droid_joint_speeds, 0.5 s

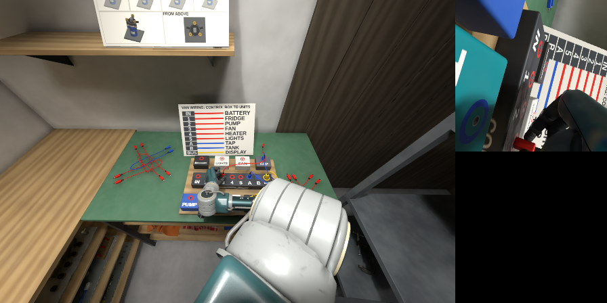R joints -14 37 -22 118 -38 -91 23, 354 -370 878, -16 -83 -53, 98 -18 -2, 2, tips 15 36 124, 16 60 126, 6 45 62, -11 43 56, -22 42 51. Torso joints 801. Base. Head -54 49. Camera 97 -67 1520, 39 -53 -76, -80 -59 0

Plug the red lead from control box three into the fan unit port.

[0.13, 0.00, 0.01, 0.36, 0.07, -0.33, -0.30, 0.87, -0.001, -0.016, 0.000, -0.002, 0.013, 0.001, 0.000, -0.002, 0.013, 0.000, -0.004, 0.011, -0.001, -0.002, 0.008, 0.002, 0.000, 0.000, 0.000, 0.00, 0.00]
